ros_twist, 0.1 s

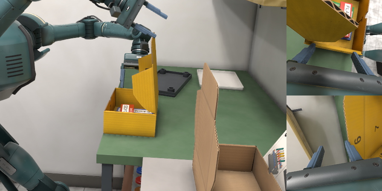R 539 84 1130, 89 6 -46, -46 -2 -89, 58. L 465 216 882, 3 -52 -85, -100 -5 0, 100. Base. Camera 632 -1109 1293, -10 94 -32, 99 12 5

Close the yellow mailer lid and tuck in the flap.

right_twist: {linear: {x: -0.057, y: -0.007, z: -0.063}, angular: {x: 0.00, y: 0.00, z: 0.00}}
right_gripper: {position: 0.060}
left_twist: {linear: {x: 0.000, y: 0.000, z: 0.000}, angular: {x: 0.00, y: 0.00, z: 0.00}}
left_gripper: {position: 0.100}
cmd_vel: {linear: {x: 0.000, y: 0.000}, angular: {z: 0.00}}
